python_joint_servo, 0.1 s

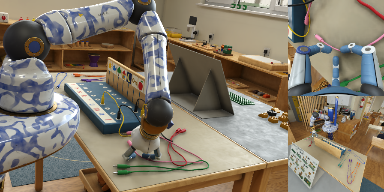R joints 11 67 -45 123 92 78 -1, 365 -152 749, 34 50 -80, -44 -66 -60, 26, tips 0 -21 132, 18 10 133, -18 10 133. Torso joints 527. Base. Camera -364 -764 1244, 73 62 -30, 67 -73 12
arm.servo_j([0.184, 1.167, -0.786, 2.149, 1.607, 1.358, -0.016])
arm.gripper.move(0.026)
arm.move_thumb(0.000, -0.021, 0.132)
arm.move_index(0.018, 0.010, 0.133)
arm.move_middle(-0.018, 0.010, 0.133)
torso.move(0.527)
base.move(0.000, 0.000, 0.000)

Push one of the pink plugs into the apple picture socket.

arm.servo_j([0.178, 1.158, -0.786, 2.145, 1.600, 1.357, 0.001])
arm.gripper.move(0.028)
arm.move_index(0.018, 0.013, 0.134)
arm.move_middle(-0.020, 0.014, 0.134)
